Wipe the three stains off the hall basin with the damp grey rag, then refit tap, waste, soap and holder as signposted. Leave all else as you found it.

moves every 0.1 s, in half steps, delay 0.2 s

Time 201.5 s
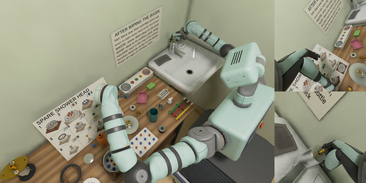C553 R566705520498600503421497561000t501544593i522561605m501549601e642681463 L462664359500600499541500409081t513510603i518411604m503410605e496649272

Rt517524483i496465485m500482489
Rt517525482i496466485m499482489
R495492482m499482489
Ri497467485m499482489
Rt517522484m499481489
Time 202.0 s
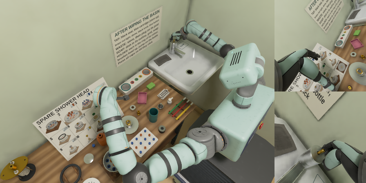C553 R566704521497600504421495562000t500546594i518557605m505544601e643681463 L461665357500600500541500409081t513510603i518411604m503410605e496649272

Ri497468484m498481488
Rt516519484
R499494478t516517486i497470485m498483488
Rt511501500i499482493m500497497
Rt506471511i501506500m501519504
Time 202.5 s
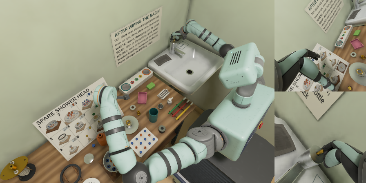C553 R565704522498600504421496562000t502553592i519554606m505544602e642681463 L461664358500600499541500409081t513510603i518411604m503410605e496648272

Rt507452512i501519499m502531504
Rt510445511i501520499m501528503
Rt515441507i500516498m499518500
Rt519462496i500506499
Rt506493499i500501500m499502500
Rt499509502i500499501m499500500
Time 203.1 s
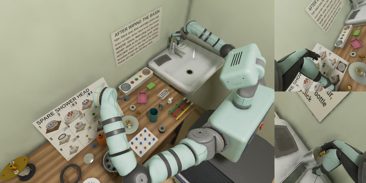C553 R565703518498600504421496561065t512497603i520575605m507575606e642681463 L461664356500600500541500409081t513510603i518411604m503410605e495649272

Rt495514503
R504496498500500500500
Rt499505500m500499500
hold
hold
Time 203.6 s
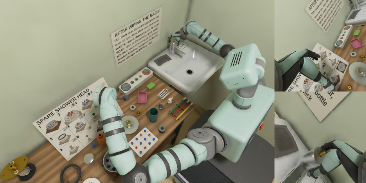C553 R565704519499600504421497561062t513501604i520575606m506576606e642681463 L461665357500600500541500409081t513510603i518411604m503410605e495649272

hold
hold
R502496498
hold
hold
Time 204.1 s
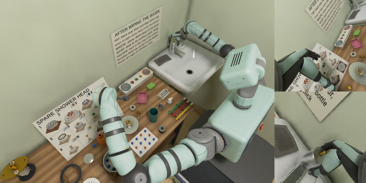C553 R565704519499600504421497561059t513504604i520575606m506575606e642681463 L461665357500600500541500409081t513510603i518411604m503410605e495649272

hold
hold
R502498500500498498500
R502496500498496498500
R502496498
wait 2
R498476490t500499501i500501500
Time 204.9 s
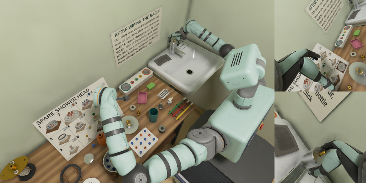C553 R565704519500600503419498559059t513504604i520575606m506575606e641681463 L461665357500600500541500409081t513510603i518411604m503410605e495649272

R493452480t500495501i500505500m500505500
R493436472500496500500
R495430466500490500500t500497500
R494438444500480500500
R492448420500472500500
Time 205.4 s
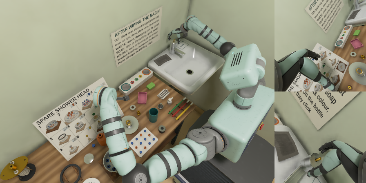C553 R563692514500600503418498557068t513499605i520579606m506580606e641675464 L461665357500600500541500409081t513510603i518411604m503410605e495649272

R490460405498466500500
R488470401498464500500
R488474399498464498500
R488474397498464498500
R486472397496464500500
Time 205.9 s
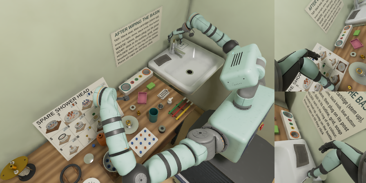C553 R560681489499600504404498529069t513499605i520579606m506580606e645673464 L461665357500600500541500409081t513510603i518411604m503410605e495649272

R486472399496464500500
R488474399498464500500
R488474397498464500500
R488474397496464500500
R486472399496464500500e456494496
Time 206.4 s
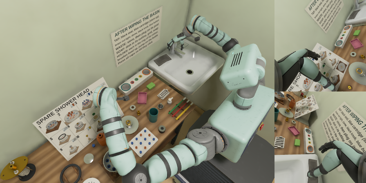C553 R556675461499600503400499496069t513499605i520579606m506580606e641670464 L461665357500600500541500409081t513510603i518411604m503410605e495649273

R486472399498464500500
R488474397498464498500
R488474397498464498500
R486476397496466500500
R483486393496470500500
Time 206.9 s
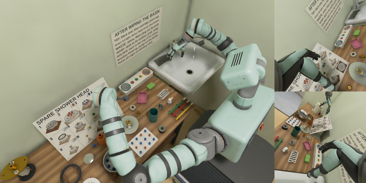C553 R552668434500600502407500463069t513499605i520579606m506580606e630665463 L461665357500600500541500409081t513510603i518411604m503410605e495649272

R479498387498476500500e429500479
R475510385498484500500e423508473
R473520387498490502500
R471528387
R469534387
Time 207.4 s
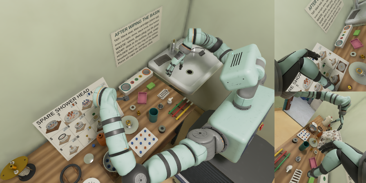C553 R545669403500600501416500445069t513499605i520579606m506580606e611664456 L460665357500600500541500409081t513510603i518411604m503410605e495649273

R469536389e424514449
R469538389e425518441
R469540391e429518437
R471544397e437522435
R476564413e451542442
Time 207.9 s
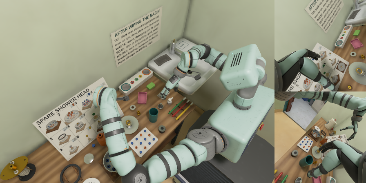C553 R535680372500600501417500445069t513499605i520579606m506580606e590666442 L461665357500600500541500409081t513510603i518411604m503410605e495649273

R481584431e466562450
R486602451e484580463
R491612466e499590472
R495614480e511592478
R499610488500500500500e521586485
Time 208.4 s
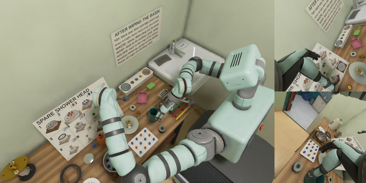C553 R530701355500600500417500445069t513499605i520579606m506580606e582677431 L461665357500600500541500409081t513510603i518411604m503410605e495649273

R502592496e523570489
R504568498
R502544500
R502522500
R502508500
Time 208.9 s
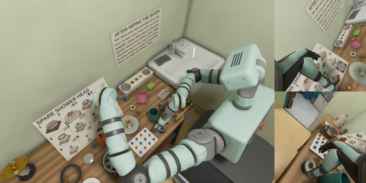C553 R529727352500600500417500445069t513499605i520579606m506580606e587697427 L461665357500600500541500409081t513510603i518411604m503410605e495649273

hold
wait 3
R502496502
hold
hold
hold
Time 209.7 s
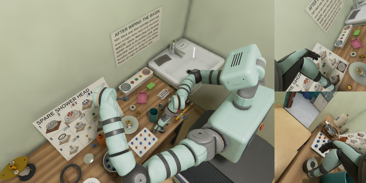C553 R529729353500600500417500445069t513499605i520579606m506580606e588699427 L461665357500600500541500409081t513510603i518411604m503410605e495649273

R506510508t500504500i500496500m500496500
R509522516
R507528512i500496500m500496500
R506530506t500503500i500496500m500495500
R504522502t500503500i500496500m500495500
R502512500t500503500i500496500m500495500
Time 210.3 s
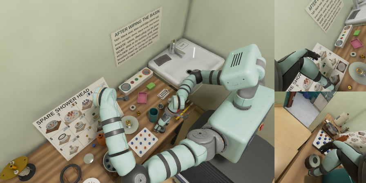C553 R530734355500600500417500445061t513503605i520575606m506576606e591703428 L461665357500600500541500409081t513510603i518411604m503410605e495649273

R502504500t500503500i500496500m500495500
R502500500t500503500i500496500m500495500
Rt500503500i500496500m500495500 L504496500
Rt500503500i500496500m500494500
Rt500503500i500495500m500494500
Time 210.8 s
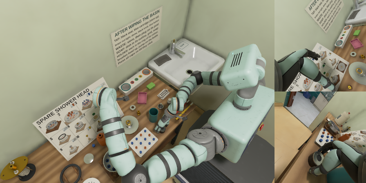C553 R530738355500600500417500445050t513507605i520569606m506568606e592705428 L461665357500600500541500409081t513510603i518411604m503410605e495649273

Rt500503500i500495500m500494500
Rt500504500i500494500m500494500
Rt499499500i500494500m500499500
Ri500499499m500498499
Rt500508499i500497499m500495498
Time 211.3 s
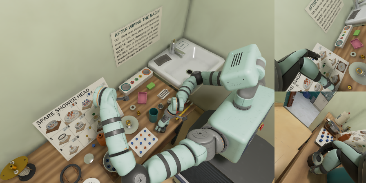C553 R530738355500600500417500445040t513509605i520562606m506561606e592705428 L461665357500600500541500409081t513510603i518411604m503410605e495649273

Rt501516498i499495499m500493498
Rt502518498i499494499m500493498
Ri499493499m499492498
Rt501517497i499491498m499490497
hold
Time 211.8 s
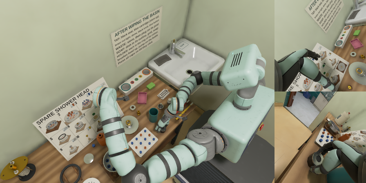C553 R530738355500600500417500445038t513510605i520562605m506561605e592705428 L461665357500600500541500409081t513510603i518411604m503410605e495649273

hold
R504472500t501515498i499493499m500492498
R504444502
R503420514500502500500
R505404528500506500500
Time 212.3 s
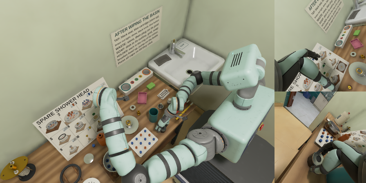C553 R530734355500600500417500445038t513510604i520561605m505560605e590701429 L461665357500600500541500409081t513510603i518411604m503410605e495649273

R508402548500510500500t500517497i499491498m500491497
R511408569500514500500t501519497m500490497
R512422585500518500500t501521497i499490498m500489497e530452553
R512436597500520500500
R511450605500522500500m500489496
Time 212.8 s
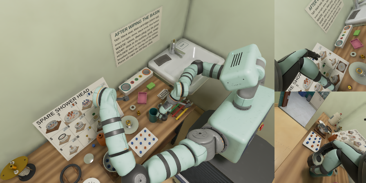C553 R532710368499600500412500453038t513511604i520561605m505560606e593685441 L461665357500600500541500409081t513510603i518411604m503410605e495649273

R513460607500524500500t501521496
R515468609500524498500
R515474609502522498500
R515476609502524500500e561494533
R517478609500524500500
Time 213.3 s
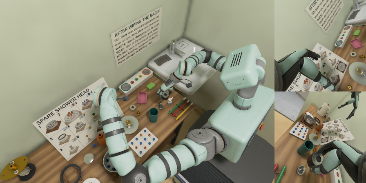C553 R534699394500600500404499471037t513510605i520561605m505559606e606678453 L461665357500600500541500409081t513510603i518411604m503410605e495649273

R519478609500524500500
R519478609502524500500
R521476609502524500500
R523478609500524500500
R525478609500524500500
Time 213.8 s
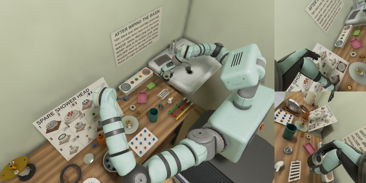C553 R539693425499600500400499493037t513511605i520561605m505559606e623675461 L461665357500600500541500409081t513510603i518411604m503410605e495649272

R525478607502524500500e538494508
R527478607502524500500
R529478607502524500500
R531478605502524500500
R533480606500524500500
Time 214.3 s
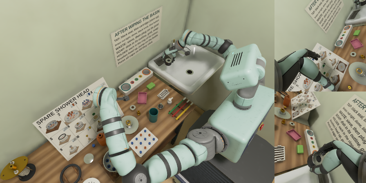C553 R546687458500600500402500518037t513511605i520561605m505559606e638671464 L461665357500600500541500409081t513510603i518411604m503410605e495649272

R533480604500524500500
R533480604502524500500
R533480606502524500500
R533480606502524500500
R534484602502522500500
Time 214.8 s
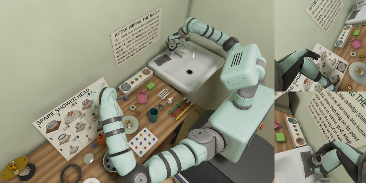C553 R555683488500600500408500539037t513511605i520561605m505559606e643667464 L461665357500600500541500409081t513510603i518411604m503410605e495649272

R532486595502522500500
R527490577502518500500
R520496557502514498500
R510500534502510498500
R505504516
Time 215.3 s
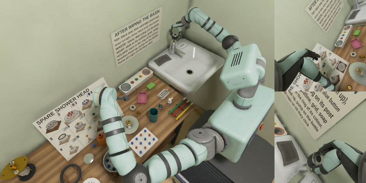C553 R562680512500600499417500555037t513511605i520561605m505559606e640664464 L461665357500600500541500409081t513510603i518411604m503410605e495649272

hold
Rt500521497i499490498
R502498498502500500500
hold
hold
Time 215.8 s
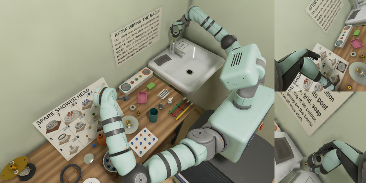C553 R564681517500600500419500559037t513510605i520561605m505559606e638664464 L461665357500600500541500409081t513510603i518411604m503410605e495649272

hold
hold
R502496496
hold
hold
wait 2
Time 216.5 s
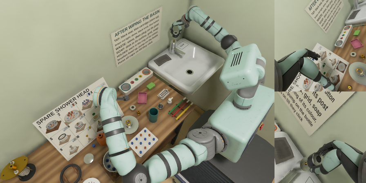C553 R564681517500600500419500559037t512510605i520560605m505559605e638664464 L461665357500600500541500409081t513510603i518411604m503410605e495649272

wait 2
R502512498
R500528502498500500500
R498532504
R498528502498500498500
R502520498t502521496m500490497
R502512496
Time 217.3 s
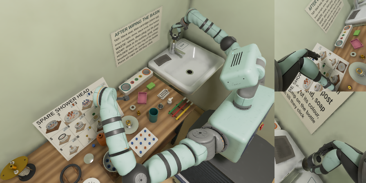C553 R563687518501600499419501559037t512510605i520560605m505559605e638667464 L461665357500600500541500409081t513510603i518411604m503410605e495649272

R502504498t502518497i499492498m500491497
Rt501515498i499493499m501493498
R502498498
hold
Rt501520497i499491498m499490497
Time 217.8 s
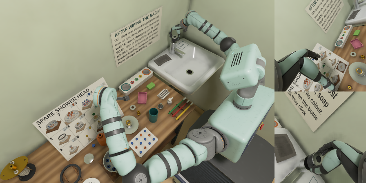C553 R563690518502600499419502559038t513510605i520561606m506560606e638668464 L461665357500600500541500409081t513510603i518411604m503410605e495649272

R502500498t503533491i498484495m499484493
R502506498t504543485i497479493m499479491
R502508498t504543484
R504508498t505544483i498478493m499478491
R502506498
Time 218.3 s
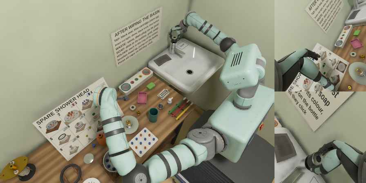C553 R563691518502600499419502559036t513511605i519560605m506559605e638669464 L461665357500600500541500409081t513510603i518411604m503410605e495649272

R502510500t506548479i497475491m497475489
R502514500t507552474i495473489m496473487
R502518500t508555468i495470487m495471484
Rt509555469
R500514502m499471484
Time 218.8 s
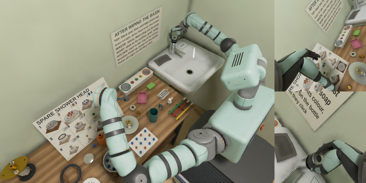C553 R563692517501600499419501559035t512512605i524559605m505559606e639670464 L461664356500600500541500409081t513510603i518411604m503410605e495649273

R500512502500500500500t509553470i493472488
hold
hold
R502506500t507545480i494478492m500477489
R502500498t502517497i497493498m500492497
R502498498t500499500i499500500m499500500
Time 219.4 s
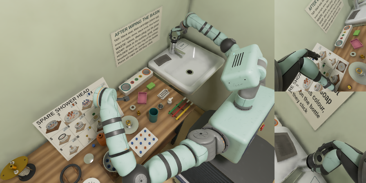C553 R564692517502600499419502559034t510513604i524559605m505559606e639670464 L461665356500600500541500409081t513510603i518411604m503410605e495649273

Rt500499500i499501500m499501500
Rt501499500i500502500m499502500
Rt501499500i500502500m500502500
Rt501496500i500505500m500505500
Rt502495500i498511500m500510500
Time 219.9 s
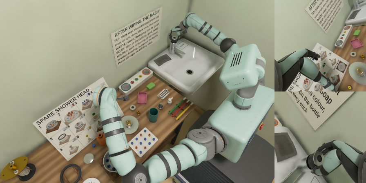C553 R563693517502600499419502559040t510509604i524561605m505561606e639670464 L461665357500600500541500409081t513510603i518411604m503410605e495649272

Rt502496500i497510500
Rt502499500i497506500m501506499
R502494498t501506500i498495500m501495499
R502478498t501508501i499493500m501495500
R502460494i499495500m500495500
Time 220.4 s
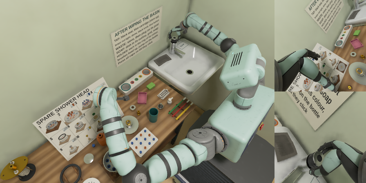C553 R564692517501600499419502559054t512505604i521572605m505571605e639670464 L461665357500600500541500409081t513510603i518411604m503410605e495649272

R497458480500502500500t500505500i500495500m500495500
R492468462500506500500t500505499m500497499
R485484435502510500500t502523495i499488498m499488497
R478498413500514500500t500503500i500498500m500498500
R474510399500516502500t501513498i499492499m500493499
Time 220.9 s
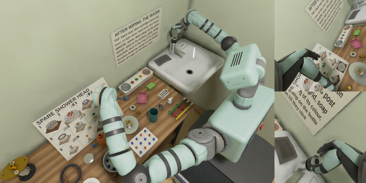C553 R562685511501600500421501562035t513515604i520563605m505563605e641667464 L461665357500600500541500409081t513510603i518411604m503410605e495649272

R473518393500516502500t499492502i500504501m500504502
R473522397498516500500m500503501
R474522405498516500500
R479518421498512500500
R485514439498510500500
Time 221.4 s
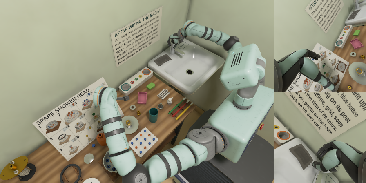C553 R554689484501600500432500573028t513520604i520560605m505560605e641667464 L461665357500600500541500409081t513510603i518411604m503410605e495649272

R492508460
R497504478500502500500
R500500490500502500500
hold
hold
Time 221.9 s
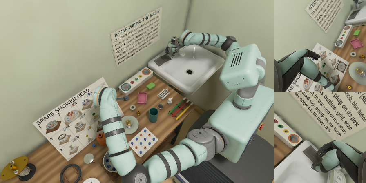C553 R551692472501600500436500577031t513518605i520561606m505561605e638666464 L461665357500600500541500409081t513510603i518411604m503410605e495649272

hold
hold
hold
R504498500
hold
R502498500
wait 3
B501505499
B501513499
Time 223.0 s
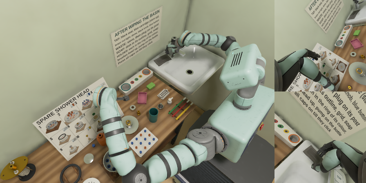C553 R551693472501600500437501578031t513518605i520561606m505561605e638666464 L461665357500600500541500409081t513510603i518411604m503410605e495649272

B502523499
B502533500
B503542500
B503549499
B504555499
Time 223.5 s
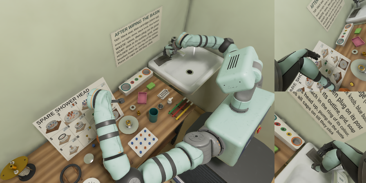C553 R542693465501600500437501578031t513518605i520561606m505561605e626666455 L452664350500600500541500409081t513510603i518411604m503410605e484649263

B504561499
B505564499
B505566499
B505567499
B504567498
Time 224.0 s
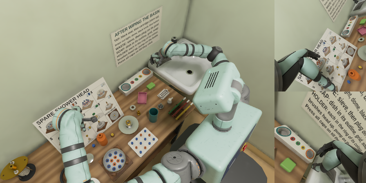C553 R517693444501600500437501578031t513518605i520561606m505561605e601666433 L427665329500600500540500408081t513510603i518411604m503410605e458649243

B504564499
B504560499
B504554499
B503548499
B503541499
